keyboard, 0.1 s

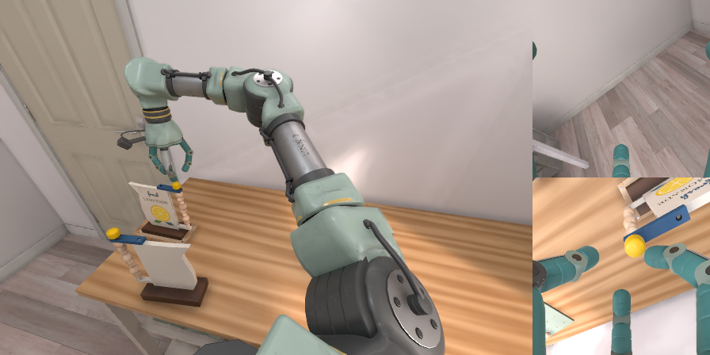R -264 304 498, 0 100 1, -27 -1 96, 45, tips 0 -30 147, 27 15 146, -26 15 146. L -566 137 -295, -83 25 50, 51 -4 86, 142, tips 0 82 147, 71 -41 147, -71 -41 147. Base. Head -56 33. Camera 1370, 0 54 84, 100 0 0

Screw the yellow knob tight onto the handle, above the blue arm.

R> d3 r6 s4 x1
